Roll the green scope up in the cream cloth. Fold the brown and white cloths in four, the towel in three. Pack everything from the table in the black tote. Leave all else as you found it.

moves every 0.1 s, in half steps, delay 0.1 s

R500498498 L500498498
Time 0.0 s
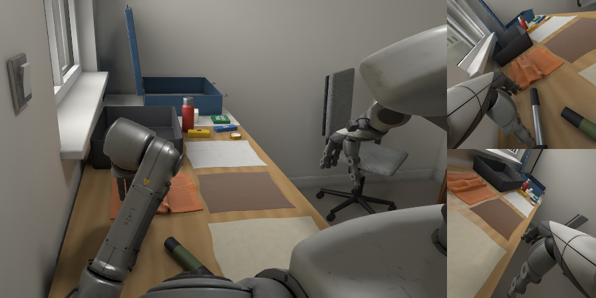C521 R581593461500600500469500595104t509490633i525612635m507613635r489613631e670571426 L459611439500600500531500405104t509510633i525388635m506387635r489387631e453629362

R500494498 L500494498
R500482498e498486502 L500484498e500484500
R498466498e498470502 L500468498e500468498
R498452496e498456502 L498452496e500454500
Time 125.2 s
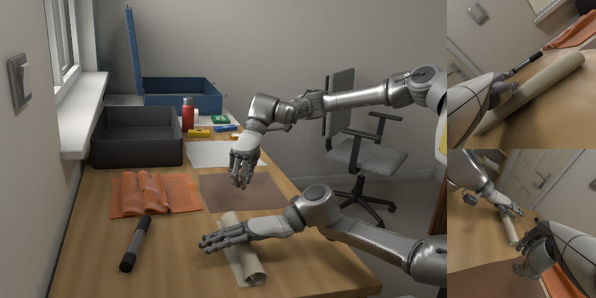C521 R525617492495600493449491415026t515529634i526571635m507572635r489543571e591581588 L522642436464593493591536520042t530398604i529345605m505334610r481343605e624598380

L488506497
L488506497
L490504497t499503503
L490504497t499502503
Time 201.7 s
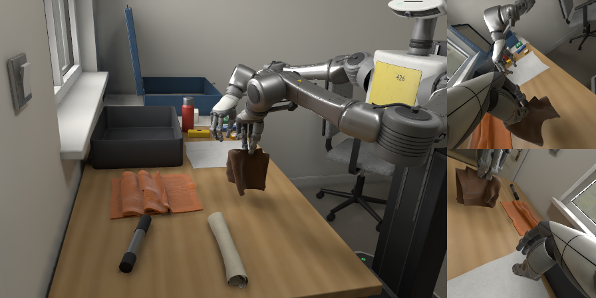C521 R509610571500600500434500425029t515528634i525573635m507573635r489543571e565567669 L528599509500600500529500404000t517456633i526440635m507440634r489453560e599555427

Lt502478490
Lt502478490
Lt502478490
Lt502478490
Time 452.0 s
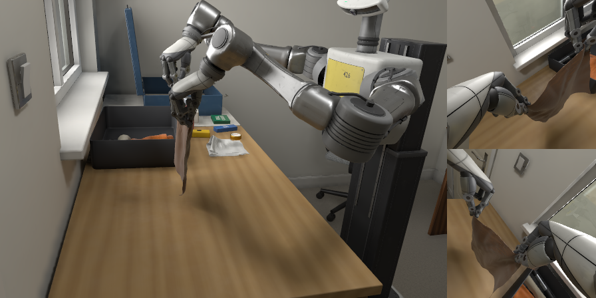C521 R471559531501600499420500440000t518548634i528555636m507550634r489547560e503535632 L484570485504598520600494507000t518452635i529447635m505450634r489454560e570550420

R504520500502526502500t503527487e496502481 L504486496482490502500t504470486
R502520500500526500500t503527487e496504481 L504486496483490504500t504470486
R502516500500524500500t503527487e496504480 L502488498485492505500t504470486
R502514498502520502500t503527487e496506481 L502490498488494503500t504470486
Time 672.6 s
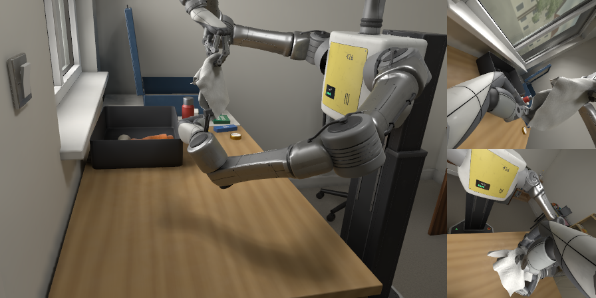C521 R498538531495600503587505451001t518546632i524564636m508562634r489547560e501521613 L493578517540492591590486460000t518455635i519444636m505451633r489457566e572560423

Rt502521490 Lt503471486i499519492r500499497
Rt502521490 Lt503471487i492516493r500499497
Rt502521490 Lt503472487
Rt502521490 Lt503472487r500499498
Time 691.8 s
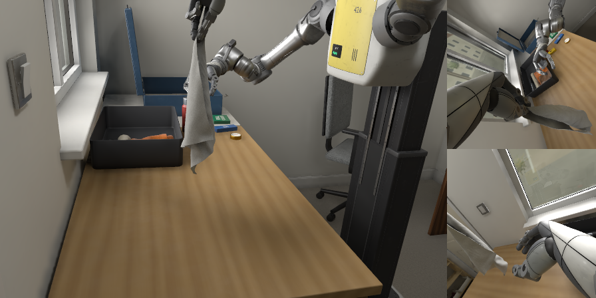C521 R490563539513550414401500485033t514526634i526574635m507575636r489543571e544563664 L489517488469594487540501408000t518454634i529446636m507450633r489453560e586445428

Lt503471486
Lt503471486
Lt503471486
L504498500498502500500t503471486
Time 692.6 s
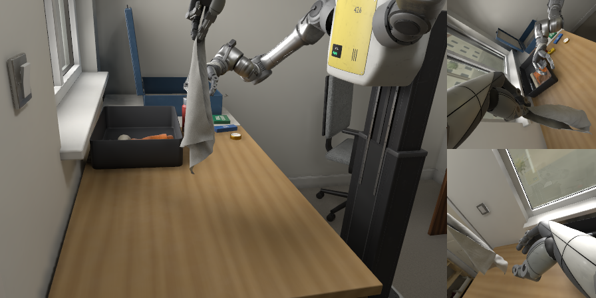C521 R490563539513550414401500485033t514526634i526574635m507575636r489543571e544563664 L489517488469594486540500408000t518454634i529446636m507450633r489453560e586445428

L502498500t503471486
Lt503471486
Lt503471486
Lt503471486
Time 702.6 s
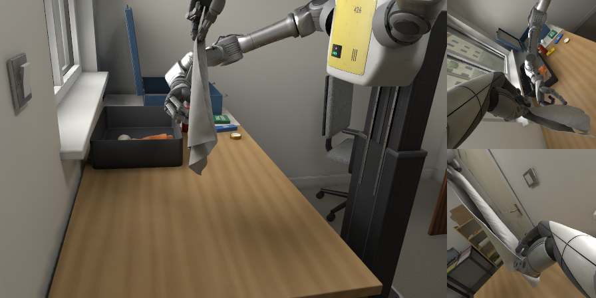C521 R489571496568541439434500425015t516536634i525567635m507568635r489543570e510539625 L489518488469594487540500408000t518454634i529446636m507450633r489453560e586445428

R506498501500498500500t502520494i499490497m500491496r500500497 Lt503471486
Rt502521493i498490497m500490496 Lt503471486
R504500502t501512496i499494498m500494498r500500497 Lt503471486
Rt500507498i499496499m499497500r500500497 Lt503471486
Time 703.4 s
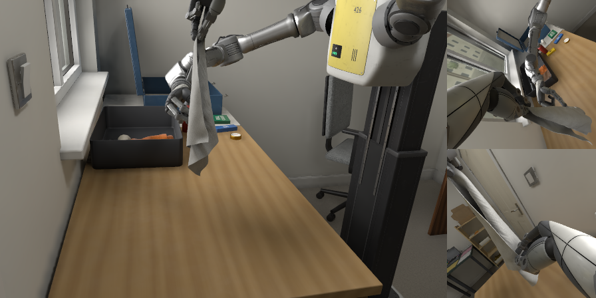C521 R490571496569541440434500425000t518545632i525561634m506561634r489544565e510540624 L489518488469594487540500408000t518454634i529446636m507450633r489453560e586445428

Rt501518492i499490496m499491496r500501498 Lt503471486
Rt502521491i498489496m499490495 Lt503471486
Rt502520491i498489496r500501498 Lt503471486
Rt502520491 Lt503471486
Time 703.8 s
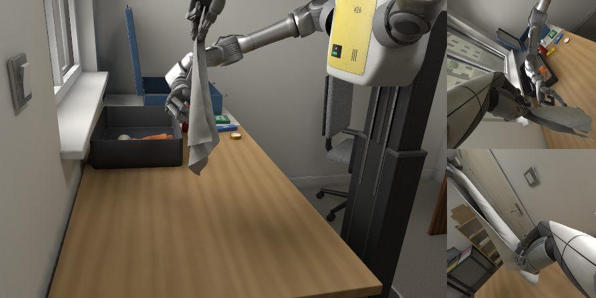C521 R490571496569541440434500425000t518546632i525561634m506560634r489546562e510540624 L489518488469594487540500408000t518454634i529446636m507450633r489453560e586445428

Rt502519491i498488495m500493497 Lt503471486
Rt502519491 Lt503471486
Rt502520491 Lt503471486
Rt502520491i498487495 Lt503471486
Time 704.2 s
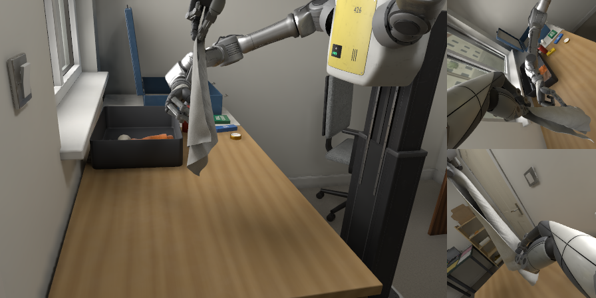C521 R490571496569541440434500425000t518548632i525561635m506555632r489546561e510540624 L489518488469594487540500408000t518454634i529446636m507450633r489453560e586445428

Rt502520491 Lt503471486
Rt502520491m500494497 Lt503471486
Rt502520491 Lt503471486
Rt502520491 Lt503471486
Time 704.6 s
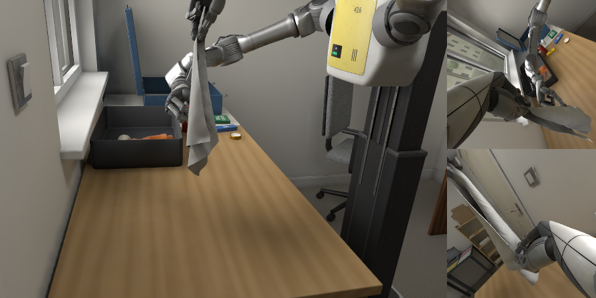C521 R490571496569541440434500425000t518549632i525561635m506555632r489546561e510540624 L489518488469594487540500408000t518454634i529446636m507450633r489453560e586445428

Rt502520491i497486495m500494497 Lt503471486
Rt502520491m500493497 Lt503471486
Rt502520491i497485495 Lt503471486
Rt502520490 Lt503471486
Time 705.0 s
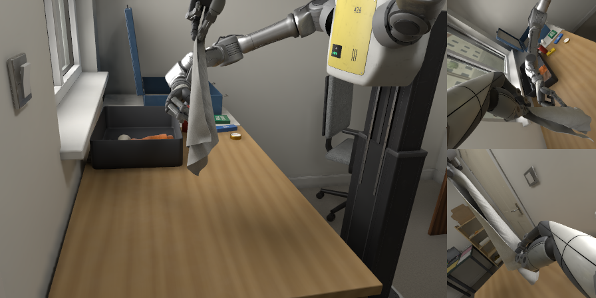C521 R490571496569541440434500425000t518549632i525562636m507554632r489546561e510540624 L489518488469594487540500408000t518454634i529446636m507450633r489453560e586445428

Rt502521490i498484494m499493496 Lt503471486
Rt502521490 Lt503471486
Rt502521490 Lt503471486
Rt502521489 Lt503471486
Rt502521489 Lt503471486
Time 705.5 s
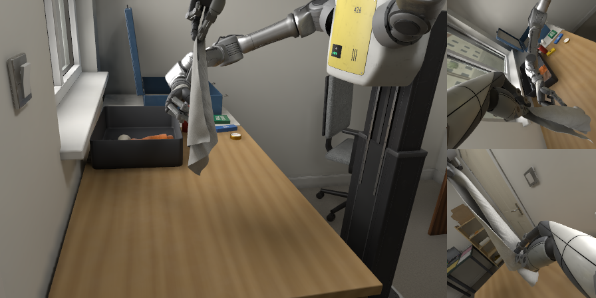C521 R490571496569541440434500425000t518548632i527560635m506554632r489546561e510540624 L489518488469594487540500408000t518454634i529446636m507450633r489453560e586445428

Rt502521489 Lt503471486
Rt502522490 Lt503471486
Rt502522490 Lt503471486
Rt502522490 Lt503471486
Rt502521489m500492496 Lt503471486
Rt502522489 Lt503471486
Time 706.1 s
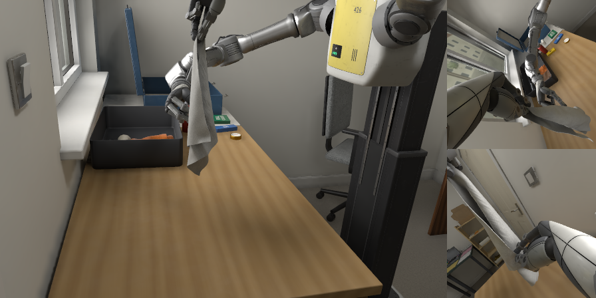C521 R490571496569541440434500425000t518549632i527560635m506554632r489546561e510540624 L489518488469594487540500408000t518454634i529446636m507450633r489453560e586445428

Rt502522489 Lt503471486
R502496504500502502500t502522489 L502500500500498500500t503471486
R499496510503504506500t502522489 L500504498500494498500t503471486
R494496516507506509500t502522489 L500508496500488498500t503471486e491488513
R492496519509506511500t502522489 L499510494500484498500t503471486
R490496523511508511500t502522489 L499512492502482496500t503471486
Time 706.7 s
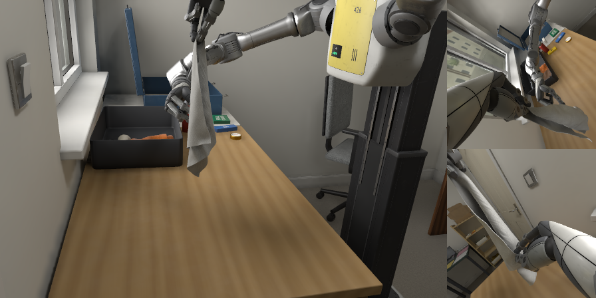C521 R489571497566544439432500426000t518549632i527560635m506554633r489546561e509537627 L489519487470594486544500410000t518454634i529446636m507450633r489453560e586444428

R492498523511508511500t502522489 L497512490502480496500t503471486
R490496523511508513500t502522489e483438512 L497512490502480496500t503471486
R490496523513508513500t502522489e483436508 L497512490502480496500t503471486
R490496523513508513500t502522489e487444507 L497514490502478496500t503471487
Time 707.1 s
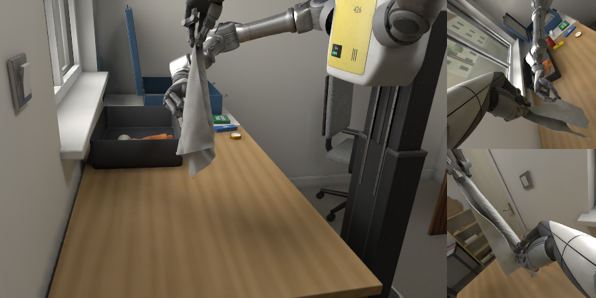C521 R486572502559554440429499430000t518549632i527560635m506555633r489546561e506526631 L488522484475595483556500417000t518454634i529446636m507450633r489453560e586442431

R492496523513508511500t502522489e493456509 L497514490502478496500t503471487
R496494524513508511500t502522489e499476512 L497514492502480498500t503471486e488516495
R496494522513508511500t502522489e503500514 L497516490504480498500t503471486e489526487
R494496520513508511500t502522489 L497516488504478496500t503471486e487522491
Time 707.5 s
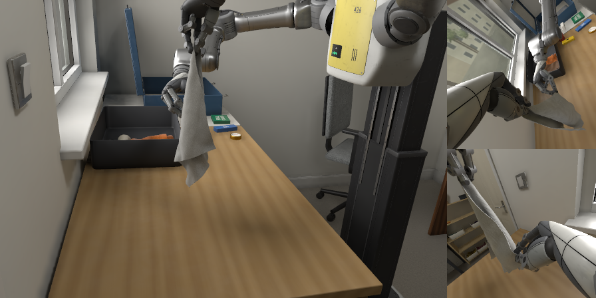C521 R483571507550564442425499434000t518549632i527560635m506555633r489546561e505516634 L487525482481596482568500426000t518454635i529446636m507450633r489453560e584442431

R492494519513508511500t502522490 L497516490504478496500t503471486e486514499
R492492519513508509500t502522490 L497518492502480498500t503471486
R490494519513508509500t502522490 L499520492504480498500t503471486
R490492517513508511500t502522489i495485494 L497518492504480498500t503471486
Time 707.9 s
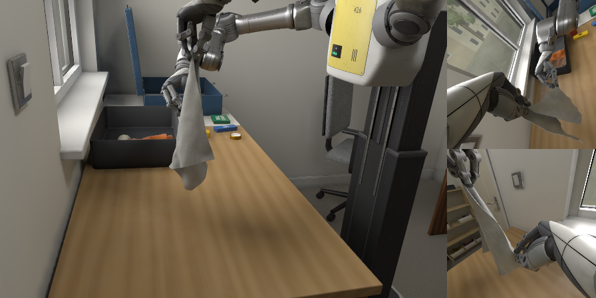C521 R480571511541573446421500439000t518549633i527560636m506555633r489546561e506519638 L486529479486597482578500437000t518454635i529446636m507450633r489453560e583445430

R492492517513508511500t502522489 L497520492504478496500t503471486
R492490517513508509500t502522489 L497518494504478498500t503471486
R492490517515508510500t502522490 L497520494504478498500t503471486
R490490517515508510500t502522490i497484494 L497520494504480498500t503471486
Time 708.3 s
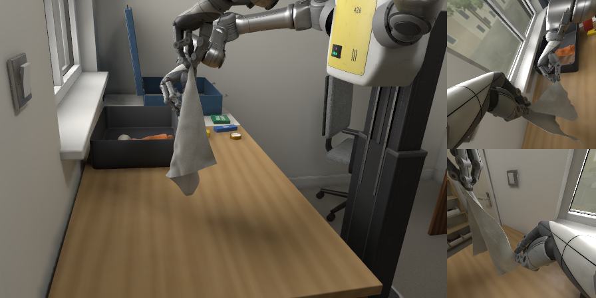C521 R477570515533581451418499443000t518549633i526561636m506555633r489546561e506518639 L485533478490598484587500450000t518454635i529446636m507450633r489453560e581449428

R490490515515508510500t502522489 L497522494504480498500t503471486
R492490515515508510500t502522489m500491495 L497522494504480498500t503471486
R493490513515506510500t502522489 L497522494506480499500t503471486
R491488513515506508500t502522489i496484493 L496522496506480499500t503471486
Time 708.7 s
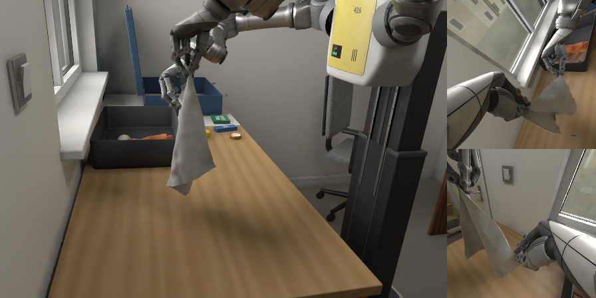C521 R475568518524588459414499448000t518549633i527561636m506555633r489546561e506515639 L484538476494599486593500463000t518454635i529446636m507450633r489453560e579453427

R491488513515508508500t502522489 L496522496504478498500t503471486
R491488513515508510500t502522489 L496524498504478498500t503471486
R493488513515508510500t502522489i495484494 L496524498504480500500t503471486
R493488511515508508500t502522489 L496524498504480500500t503471486e480518504
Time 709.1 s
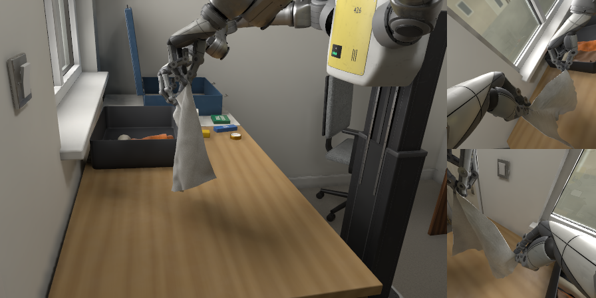C521 R472566521517593467412499453000t518549633i527560636m507555633r489546561e505511637 L483543475498599489597500478000t518454635i529446636m507450633r489453560e576457426

R491488511515508508500t502522489 L496524498506480501500t503471486
R491488511515508508500t502522489m499490495 L496524498506480501500t503471486
R491486511517508508500t502523489 L494524497506480501500t504470486
R493486509517508508500t502523489e491470471 L494524497504478500500t504470486
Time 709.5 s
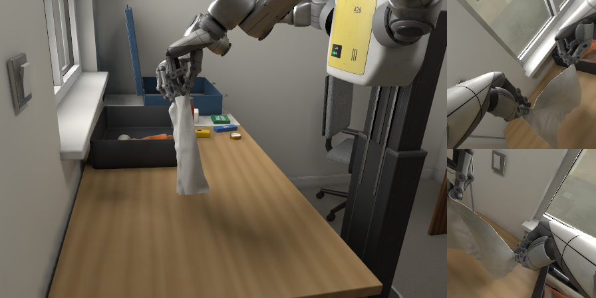C521 R469565523510597477409499458000t518549633i526560636m507555634r489546561e504507635 L482548474499600493600501492000t518455635i529445636m507450633r489453560e574462426

R491488509516508506500t502523489 L496526500504478500500t504470486
R491486509516508506500t502523489i496483493 L496526500504480500500t504471486
R491486509518508506500t502523489 L496524502506480501500t504470486
R493486507516506506500t502523489 L496524502506482501500t504470486
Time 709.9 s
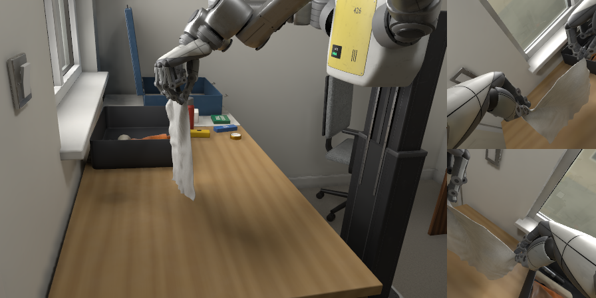C521 R467562526505599487407500464000t518549633i526560636m508556634r489546561e502501630 L480554474500600496600501507000t518455635i529445636m507450633r489453560e570466426

R495488506514506505500t502523489 L498520502504484500500t504471486
R496488504512506505500t502523489 L498516502502486500500t504470486
R498492504508504503500t502523489 L498510504502490500500t503471486
R500496504506502503500t502523489 L500506502t503471486
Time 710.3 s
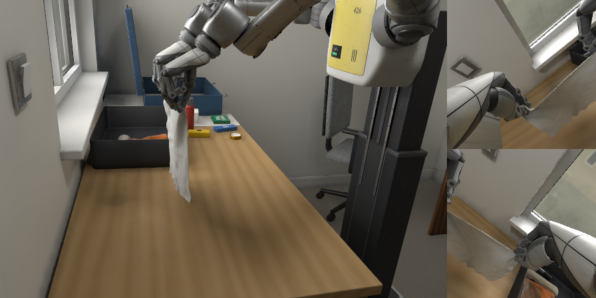C521 R465560527500600497405500468000t518549633i526560636m508556634r489546561e502497626 L479559474500600499598500519000t518455635i529446636m507450633r489453560e568470427

Rt502523489 L502502502500498500500t503471486
Rt502523489 Lt504471486
Rt502523489 Lt503471486
Rt502523489 Lt503471486
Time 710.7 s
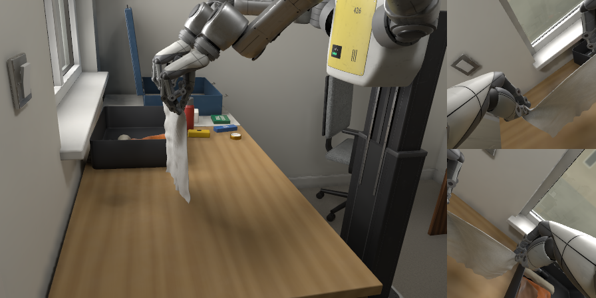C521 R464560527499600500405499469000t518549633i526560636m508556634r489546561e501497624 L479560474500600500598500521000t518455635i529446636m507450633r489453560e567471427

Rt502523489 Lt504471486
Rt502523489 Lt504471486
Rt502523489 Lt504471486
Rt502523489 Lt504471486
Rt502523489 Lt504471486
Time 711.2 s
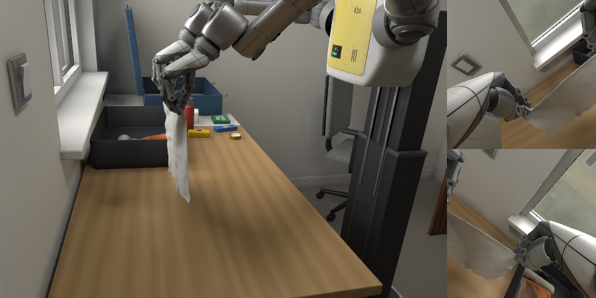C521 R464560527499600500405499469000t518549633i526560636m508556634r489546561e501497624 L479560474500600500598500521000t518455635i529446636m507450633r489453560e567471427

Rt502523489 Lt504471486
Rt502523489 Lt504471486
Rt502523489 Lt504471486
R504502502t502523489 L504504502t504471486
R506508503500500498500t502523489 L504512502t504471486e492506503
R510518503t502523489 L506520503t504471486e490512503
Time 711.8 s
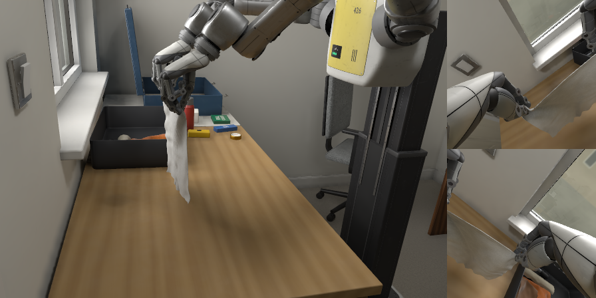C521 R465560527499600500405499469000t518549633i526560636m508556634r489546561e501497624 L479560474500600500598500521000t518455635i529446636m507450633r489453560e567472427

R512522505500500498500t502523489 L506526501t504471486e490518501
R516526506500500496500t502523489 L510532501t504471486e490524501
R515526508t502523489 L512532503502498498500t503471486
R519528508500500496500t502523489 L514532505t504470486
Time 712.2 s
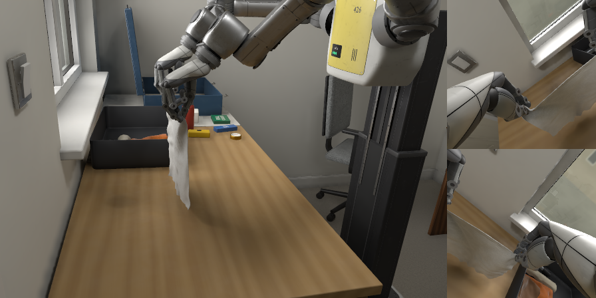C521 R467565528501600500405501469000t518549633i526560636m508556634r489546561e501499625 L480566474500600500598500521000t518455635i529445636m507450633r489453560e566474427

R521526508t502523489 L516532506500500498500t504470486
R523524506500500496500t502523489 L520532506t504470486
R523524506t502523489 L521530506500500498500t504470486
R525522509502500496500t502523489 L523528506500500496500t504470486
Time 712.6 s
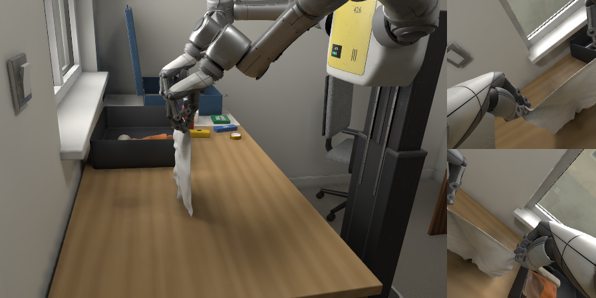C521 R471571529504600501405504469000t518549633i526560636m508556634r489546561e502503626 L483573475502600500598498521000t518455635i529446636m507450633r489453560e565479426

R525522509t502523489 L525526507500500496500t504471486
R525522509500500496500t502523489e500510498 L527524509500500496500t504471486
R525522507500500496500t502523489 L527522509500500496500t504470486
R525520509500500496500t502523489 L527522509500500496500t504470486
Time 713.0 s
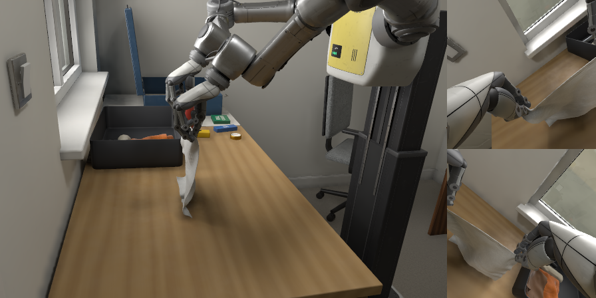C521 R475576530506600502405506469000t518549633i526560636m508556634r489546561e502506626 L487579476504600501598496522000t518455635i529446636m507450633r489453560e565483425

R527520509502500496500t502523489 L527524509500500496500t504470486e494512503
R527520509502500496500t502523489 L527522509500500496500t504470486
R527520507t502521489 L529522509502500496500t504470486
R527520509500500496500t502521489 L529522509502500496500t504470486
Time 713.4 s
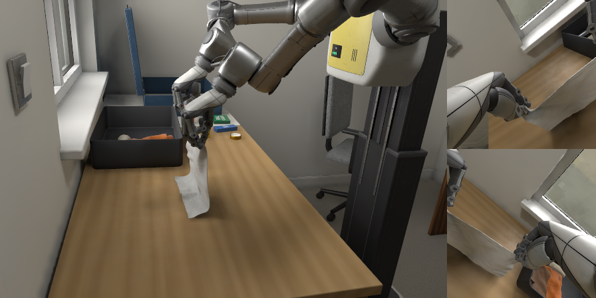C521 R481580532509600503405509469000t519551632i526560636m507550631r489546561e502508627 L493584478507600501597493521000t518455635i529446636m507450633r489453560e565485425

R527520509t502521489 L529522509500500496500t504470486
R527520509500500496500t502521489 L529522509500500496500t504470486
R527520509500500496500t502521489 L529522509500500496500t504470486
R527518507502500496500t502521489 L529520509500500496500t504470486
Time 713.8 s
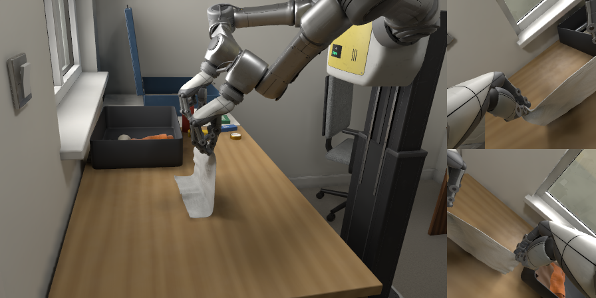C521 R486585533511599503406512469000t519551632i526560636m507550631r489546561e503511628 L499589479510599502597490521000t518455635i529446636m507449633r489453560e566488423

R527518507502500496500t502521489e500508496 L529520509500500496500t504470486
R527520509t502521489e502510502 L529522509500500496500t504470486
R527520509500500496500t502521489e502510502 L529522509501500494500t504470486
R529520509500500496500t502521489e502512500 L529520509t504470486
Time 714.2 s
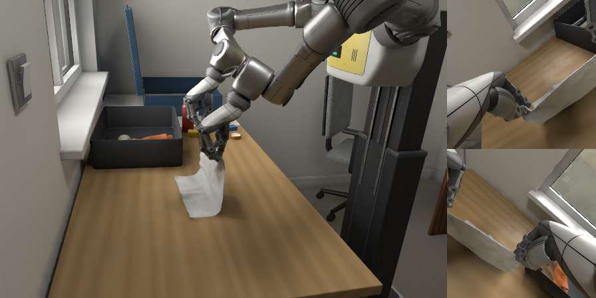C521 R491589535514599504406514469000t519551632i526560636m507550631r489546561e503514628 L504593481512599503597487522000t518455635i529446636m507449633r489453560e566492423

R527520509500498496500t502521489e502514498 L529520509500500496500t504470486
R527520509502500496500t502521489e504520502 L531522509500500496500t504470486
R527518509502500496500t502521489e504520500 L531522509502500496500t504470486
R529518507500500496500t502521489e504518500 L529522509502500496500t504470486
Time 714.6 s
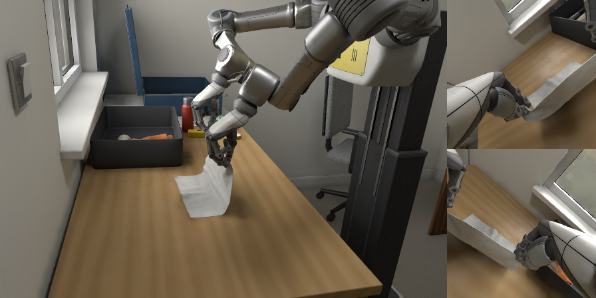C521 R497593536516599505407517469000t519551632i526560636m507550631r489546561e504517628 L510598482516599503596484521000t518455635i529446636m507449633r489453560e567495422

R529520509500500496500t502521489e502512498 L529522507501500494500t504470486
R527518509500500496500t502521489e504516500 L529520509t504470486
R525518509500500496500t502521489e504516500 L529520509500500496500t504471486
R525518509500500496500t502521490 L527518509500500496500t504471486
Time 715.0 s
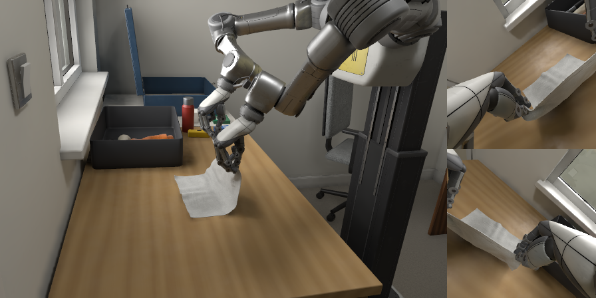C521 R502598538519598506407520469000t519552632i526560636m507550631r489546561e504520629 L516603484519598504596481521000t518455635i529446636m507449633r489453560e567498422

R523516506t502520490 L525516509500500496500t504470486
R520512506502500498500t502520490 L519512508t504470486e496508504
R514508505502500498500t502520489 L516510506500500498500t504470486e496506504
R508504503t502520489 L510506503t504471486e496504504
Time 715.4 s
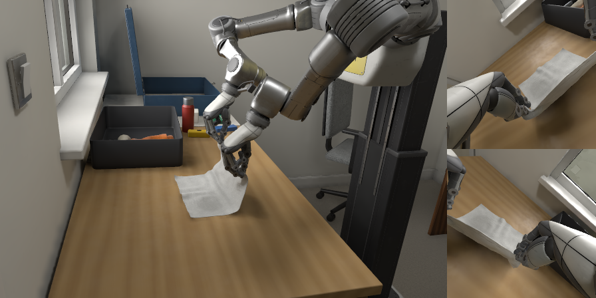C521 R507601539521598506407522469000t519552632i526560636m507550631r489546561e505523629 L521607485521598505595479521000t518455635i529446636m507449633r489453560e567501422

Rt502520490 Lt504471486e498502502
R504498502t502520490 Lt504470486
Rt502520490 Lt504470486
Rt502520490 Lt504471486
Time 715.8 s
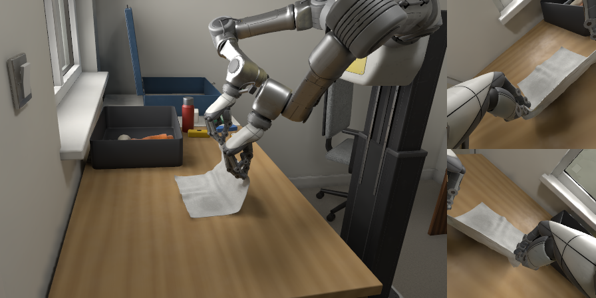C521 R508602539522597507408523469000t519552632i526560636m507550631r489546561e505523629 L522608486521598505595478521000t518455635i529446636m507449633r489453560e567502422

Rt502520490 Lt504471486
Rt502520490 Lt504470486
Rt502520490 Lt504470486
R498500502t502520490 L500498502t504471486
R493504507500498500500t502520490 L497500508500498498500t504471486
R489508511500498498500t502520490 L493504511502496496500t504470486
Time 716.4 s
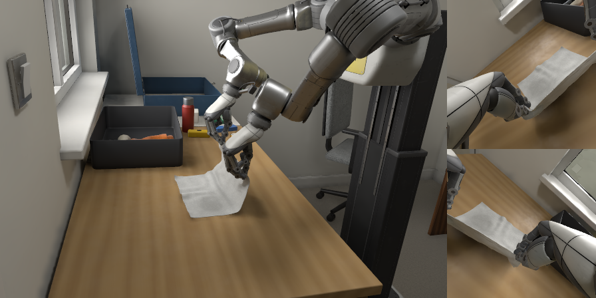C521 R507602539522597507408523469000t519552632i526560636m507550631r489546561e505523629 L522608486522598505595478521000t518455635i529446636m507449633r489453560e567502422

R482510514500498498500t502520490 L486508515502496496500t504470486
R479512512500498496500t502520490 L483510512500496496500t504471486
R475514508500498496500t502520490 L479512506501498494500t504471486
R472514501500498496500t502520490 L478512500501498494500t504471486
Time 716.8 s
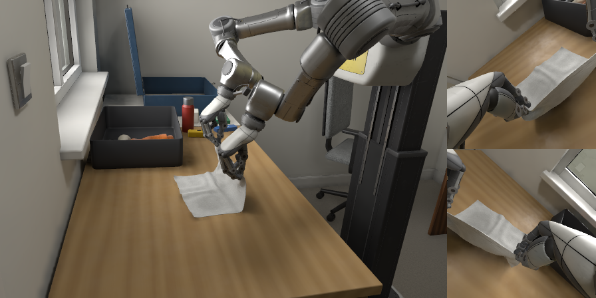C521 R503605541524597508409525468000t519552632i526560636m507550631r489546561e506523631 L519610488525597507594475524000t518455635i529446636m507449633r489453560e564503425

R470514495503498494500t502520490 L476510496503500494500t504471486
R471512491503500494500t502520490 L477508494503500494500t504471486
R473512491503500494500t502520490 L477508492501500494500t504471486e478492520
R473512493501500494500t502520490 L477508492501500494500t504471486
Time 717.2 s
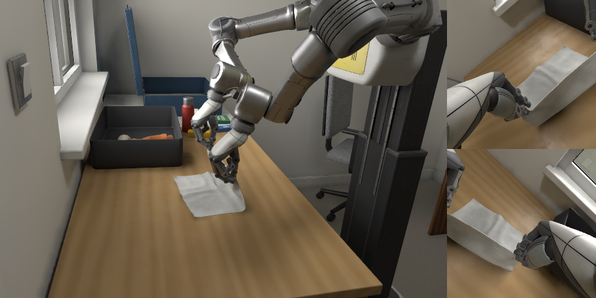C521 R497608540528596510410530468000t519552632i526560636m507550631r489546561e505523629 L514612487529595508592469524000t518455635i529446636m507449634r489453560e561503427

R471512491501500494500t502520490e494496477 L475508493501500494500t504471486
R471514491502500496500t502520490 L477510494501500494500t504471486
R473516491502500496500t502520490 L479514494500500496500t504471486
R475518493503500494500t502520490 L479516494500500496500t504471486
